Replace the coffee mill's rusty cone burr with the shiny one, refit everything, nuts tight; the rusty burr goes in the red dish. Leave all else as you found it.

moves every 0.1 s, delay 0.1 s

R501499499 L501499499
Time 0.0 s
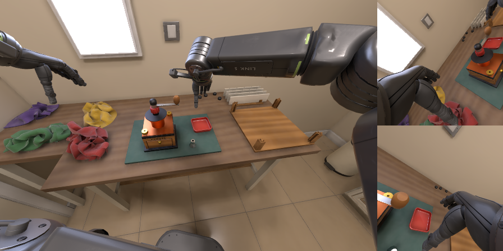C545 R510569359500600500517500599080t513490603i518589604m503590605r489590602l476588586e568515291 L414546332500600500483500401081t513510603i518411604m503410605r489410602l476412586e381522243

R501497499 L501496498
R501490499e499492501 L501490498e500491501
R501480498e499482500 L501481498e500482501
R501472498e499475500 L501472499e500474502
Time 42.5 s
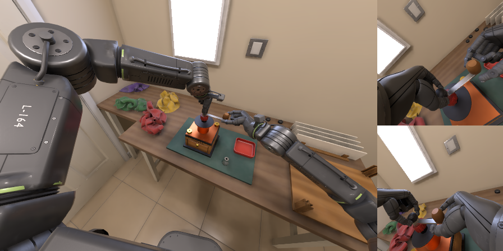C545 R539586349416536541543500590018t512518605i513561605m505536562r492534556l482533550e614590256 L519584360500600499476499403011t513478605i513446606m505463555r492466550l482467546e447518311

L499499500501448500500i502512496m500499498r500499498l501499498e547497496
L499499498501459500500
L499499498500478500500t501494499i500506499l500500499e524497495
L499499498500500500500t500500501i500500501m500501501r500501501l500501501
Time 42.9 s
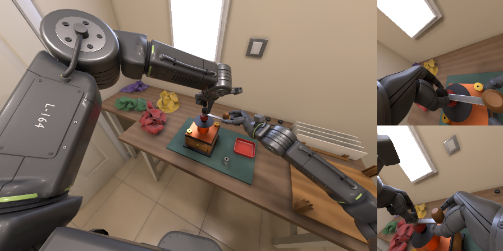C545 R539586349416536541543500590018t512518605i513561605m505536562r492534556l482533550e614590256 L519584360500600500534500406010t513477604i513447605m505462553r492466548l482466544e460516310

L499499498500523500500t500501500i500499500
L499500498500542500500t500501500i500499500e461507507
L498500498500555500500t500502499i500498499
L498500498500562500500t500503500i500497500
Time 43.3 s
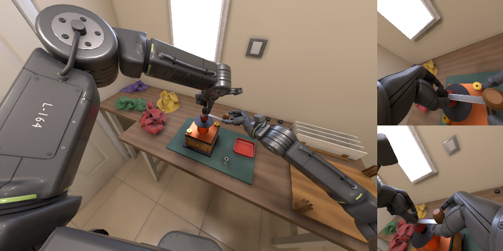C545 R538585349416536541543500590018t512518605i513561605m505536562r492534556l482533550e614590256 L520584360500600500507500400013t513479605i513445606m505463554r492467549l482467545e450517311

L498499498500565500500t499507500i500493500m500500503r500500502l500500501
L499499498500567499500m500500505l500500503
L499499498500565499500t500503500m500500505r500499504l500501503
L498499499500561498500m500500505l501501502
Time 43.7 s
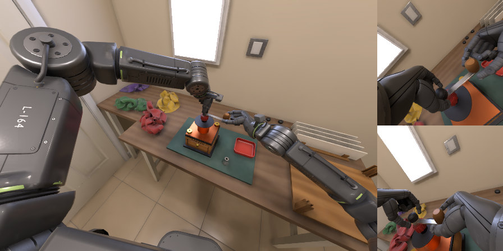C545 R539585349416536541543500590018t512518605i513561605m505536562r492534556l482533550e614590256 L520584359498600499436498423022t512485605i513438606m505463558r492467551l482467547e435527314

L498499500500552498500t500493500i499506500r500500504l500500503
L498499500500541498500e499531508
L499499499500527498500i500507500
Lt500501500i501507500
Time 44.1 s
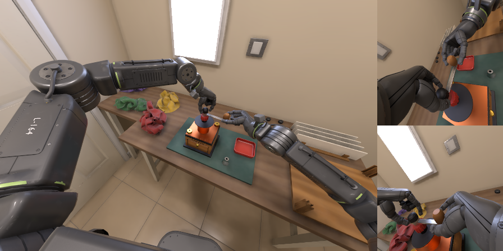C545 R539586349416536541543500590018t512518605i513561605m505536562r492534556l482533550e614590256 L519584359499600500404499472015t513480605i512443606m506463562r492467555l482467550e433538316

Lt500501500i501508500
Lt500495499i500506498r500500499
L499500499500495500500t500491498m500500498r500500498l501500498
L499500499500485500500m500500497r500500497
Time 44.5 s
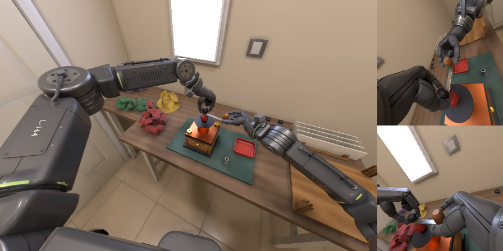C545 R539586349416536541543500590018t512518605i513561605m505536562r492534556l482533550e614590256 L519584359500600500402500479014t513481605i513447606m506463562r492467555l482467550e433538317

L499499499500471500500t501490499i501506499
L500499499500457501500t501492499i501508499m500500497r500500498l500500498
L500499499500446500500i501509498r500500498e515456489
L501499500501439500500t502492498i501510497m500500497r500500498l500500498
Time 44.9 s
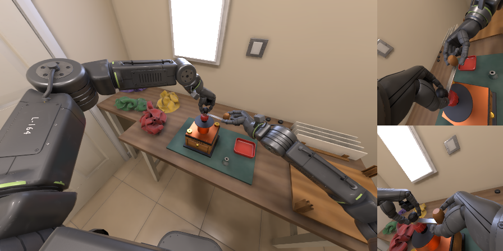C545 R539586349416536541543500590018t512518605i513561605m505536562r492534556l482533550e614590256 L519584359499600499416499446012t512479605i513445606m506463558r492467552l482467547e434529314

L500499500501435499500t502490498i501511497r500500498l501499498
L500499501501433500500t503488497i502511497m500500497r500500498e547472492
L499499501501435500500t503487497i502512497r500499498l500499498
L499499501501439500500t503485496i502513496m500500498
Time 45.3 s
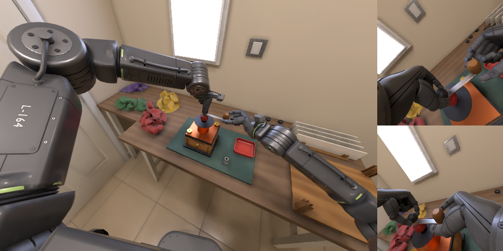C545 R539586349416536541543500590018t512518605i513561605m505536562r492534556l482533550e614590256 L520584360500600499476499403012t512479605i513446606m506463555r492467550l483466545e447517311

L499499499501448500500m500499498r500499498l500500498e547497496
L499499499501459500500l500499499
L499499498500472500500r499499499e530498495
hold
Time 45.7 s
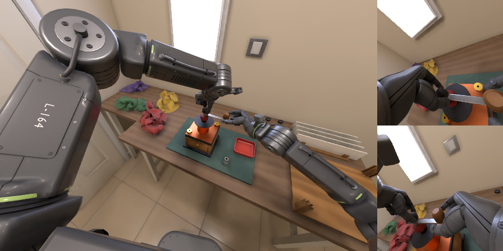C545 R539586349416536541543500590018t512518605i513561605m505536562r492534556l482533550e614590256 L519584360500600500534500406012t513478604i513447606m506462553r492466548l482465543e460516310

hold
hold
Lt502486497r500499499l500500499
hold
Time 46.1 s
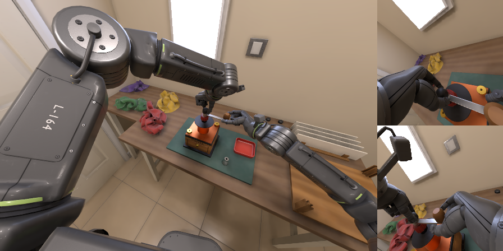C545 R539586349416536541543500590018t512518605i513561605m505536562r492534556l482533550e614590256 L519584360500600500542500409012t513478605i513447606m506462553r491464547l482465543e462516309

L499499499500501500500t501490498i501510497
L499499499500510500500t500497499i500503499l500500501
L499499498500521500500t500501500i500499500r500501501
L499499498500537500500t500501500i500499500
L498499498500549500500t500502500i500499500e453511509
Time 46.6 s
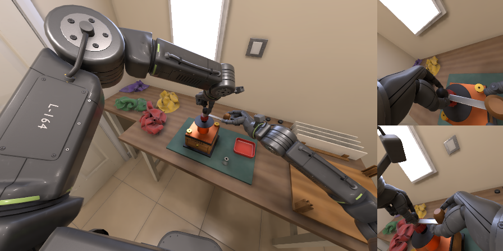C545 R539586349416536541543500590018t512518605i513561605m505536562r492534556l482533550e614590256 L520584360500600500522500402014t513480605i512445606m506462553r492465548l481465543e457515310

L498500498500559500500t500502500i500498500
L498499498500564500500t500506500i500493500m500500501r500500501
L498499498500566499500t500506500i500492500m500501505r500500503l500500501
L498499498500566499500t500503500m500502506r500501503l501502503
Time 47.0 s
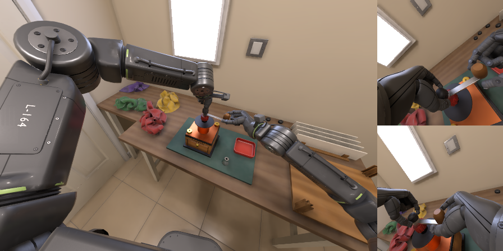C545 R539586349416536541543500590018t512518605i513561605m505536562r492534556l482533550e614590256 L520584359499600499452499412022t513485605i512439606m506463554r492465549l481465544e440522313

L498499499500562498500t500500499m500501506r500500502l500501503
L499499500500557498500t500494500i500506500m499500506r500501505l501502505e486541510
L499499500500546498500t500493500i500508499
L499500499500534498500t500495500i500508499
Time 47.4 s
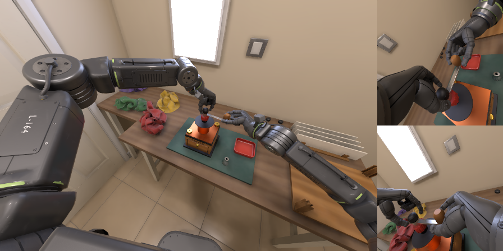C545 R539586349416536541543500590018t512518605i513561605m505536562r492534556l482533550e614590256 L520584359499600500407499463017t513482605i512441606m505464562r492466554l482467549e433535316

L499500498500520499500t500495500i501507500
Lt499500500i500502500
Lt500496499i501505499m500500499
L499500499500498500500t500491498i501508497m500500497r500500498l500500498
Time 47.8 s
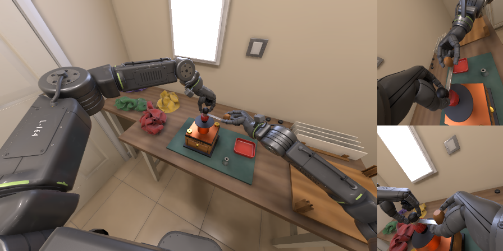C545 R539586349416536541543500590018t512518605i513561605m505536562r492534556l482533550e614590256 L519584359500600500402500479014t513480605i513444606m505464563r492466555l482468550e433539317

L499499499500490500500l501500498
L499499500500479500500t501490498i501509498m500500497r500500497e498483496
L500499500500464500500m500500497l501500498
L500499499501451500500i501509498r500500498
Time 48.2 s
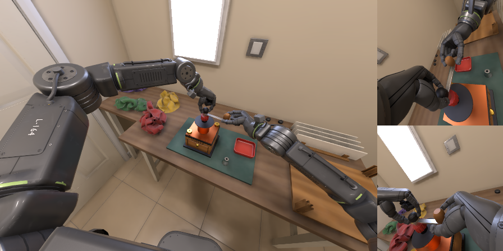C545 R539586349416536541543500590018t512518605i513561605m505536562r492534556l482533550e614590256 L519584359499600499409499459012t512479604i513445605m505463559r492467552l483468547e432534316

L500499499501442500500t502490498m500500497r500500498l500500498
L500499500501437500500t502489497i501510497r500500498l500500498e532459489
L500499501501434499500t502488497i501512496m500500497r500500498
L500499501501433499500r500500498l500499498e551475492
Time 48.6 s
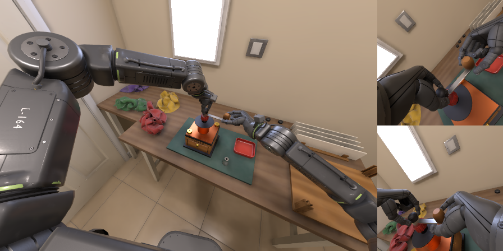C545 R539586349416536541543500590018t512518605i513561605m505536562r492534556l482533550e614590256 L520584359499600499457499409011t512478604i513446605m505463555r492467550l482468545e441520312

L500499501501436500500t502488497m500500498r500499498
L499499500501442500500i502511497m500499498
L499499499501454501500
L499499498500467500500t502490498i501508498e533498495
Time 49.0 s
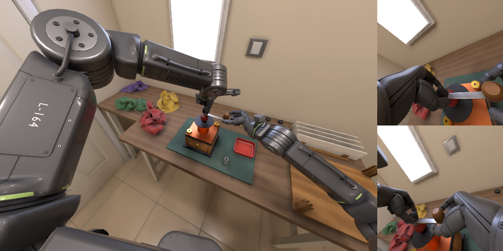C545 R539586349416536541543500590018t512518605i513561605m505536562r492534556l482533550e614590256 L519584360500600500525500403012t512478604i513446605m505463553r492466548l482467544e457517311

L499499498500490500500t501497499i500503499m500500501
L499499498500511500500t500501500i499500500m500501501
L498499498500533500500t500501500i500499500
L499499498499549500500t500502500i500498500e455511509
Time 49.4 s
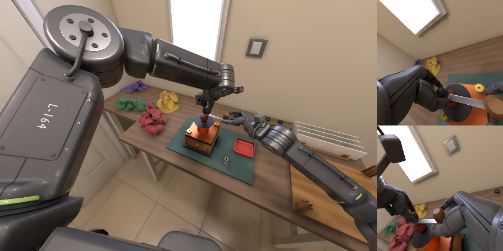C545 R538586349416536541543500590018t512518605i513561605m505536562r492534556l482533550e614590256 L519584360500600500522500402014t512480604i513444606m505463554r492466548l482467544e456515310

L498500498500559500500t500502500i500498500
L499500498500564500500t500505500i500494500m500500501r500500501l500500501
L498500497500566499500i500494500m500500505r500500503
L499499498500566499500l500500503
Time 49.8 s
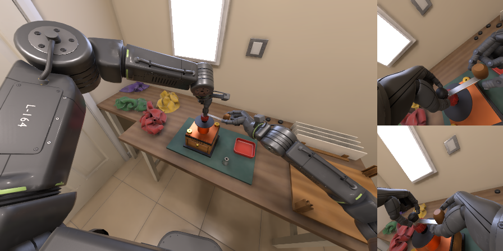C545 R539586349416536541543500590018t512518605i513561605m505536562r492534556l482533550e614590256 L520584359499600499452498412020t513484604i513439605m505463555r492466549l482467544e440522313

L498498499500563498500t500501500m500500505r500499504l500501503
L499498500501558498500t500496500i500504500m500500505r500500505l500501505
L499499499501547498500t500494500i500505500e496535509
L499499499500534498500i500506500
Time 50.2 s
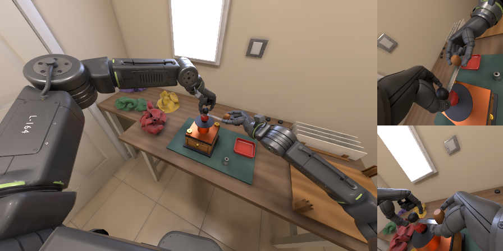C545 R539586349416536541543500590018t512518605i513561605m505536562r492534556l482533550e614590256 L520584359499600500407499463017t513482604i513440606m505464562r492466555l482468549e433535316

L499499498500520499500t500495500i500506500
Lt500496500i500506500
Lt500499500i500502500
L499500499500498500500t500495499i501506498m500500499r500500499l500499499
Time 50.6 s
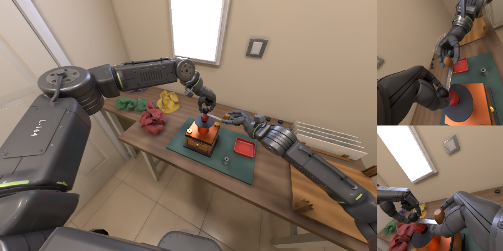C545 R539586349416536541543500590018t512518605i513561605m505536562r492534556l482533550e614590256 L519584359500600500402500480013t513479605i513444606m505464562r492466555l482468550e433539317

L499500500500490500500t500490498i501510497m500500497r500500497l501500498
L499500500500479500500t500489497i501511497l501500498
L500499499500464500500t501488497i501511497m500500497l501500498e501469492
L500499499500451500500t502488497i502511497m500500497r500500498l501500498
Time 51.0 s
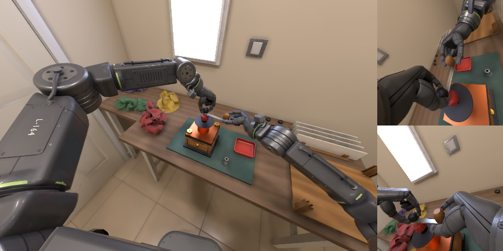C545 R539586349416536541543500590018t512518605i513561605m505536562r492534556l482533550e614590256 L519584359499600500409499459011t512478604i513445605m505463559r492466553l483467548e432534316

L500499499500441500500t502487497i502512497r500500498
L500499500500436499500m500500497r500500498l500500498
L500499501501434499500r499500498l500500498
L500499501501434500500i501512496m500500497r499500498e550477493
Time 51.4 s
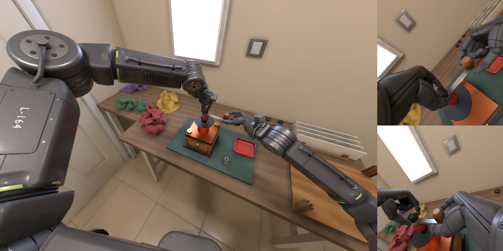C545 R539586349416536541543500590018t512518605i513561605m505536562r492534556l482533550e614590256 L519584359500600499458499409011t512478604i513445606m505463556r492466550l483467545e441520312

L499499501501437500500
L499499500501442500500m500500498r500499498l500499499
L499499499501453501500e543499496
L499499498501465501500e536499495
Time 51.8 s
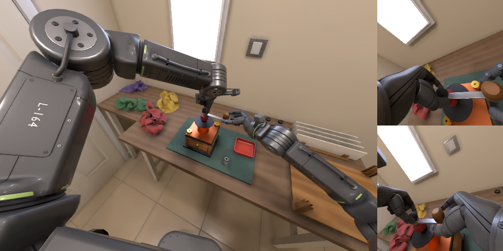C545 R539586349416536541543500590018t512518605i513561605m505536562r492534556l482533550e614590256 L519584360501600500525500403011t512478605i513446605m505463553r492466548l482466544e456516311

L499499498500480501500m500499499r500499499l500499499
hold
L499499499500497500500
hold
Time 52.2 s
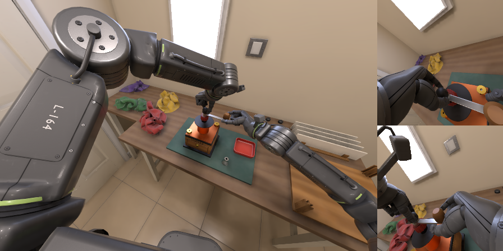C545 R539586349416536541543500590018t512518605i513561605m505536562r492534556l482533550e614590256 L519584360500600500542500409011t512478605i513446605m505462553r492465548l482466543e462516310

hold
hold
L499499498500510500500t502493499i501506499
L499499498500522500500t499500500i500501500e482496501
L498499498500538500500t500501500i500499500
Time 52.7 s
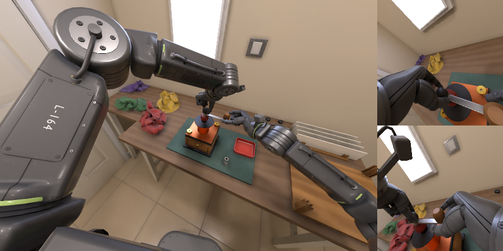C545 R539586349416536541543500590018t512518605i513561605m505536562r492534556l482533550e614590256 L519584360500600500537500407012t513478605i513445605m505462553r492465548l482466543e460516310

L498500498499550500500t499502500i500499500e453510509
L498500498499559499500t500502500i500498500
L498500498500563499500t500503500i500497500
L498499498500565499500t500505500i500494500m500501504r500501502l500500501
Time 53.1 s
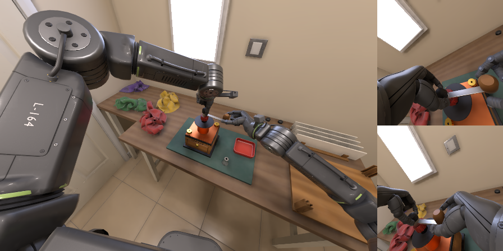C545 R539586349416536541543500590018t512518605i513561605m505536562r492534556l482533550e614590256 L520584359499600499479499402016t512481605i512443606m505462553r492465548l482466543e443520312

L498499498500566499500t500504500m500500505r500503503l500501504
L499498499500563499500i500496500m500500505r500501505
L499499500501557498500t500494500i500505500m500500507r500500506l501501506
L499499500500546498500t500492500e497535509
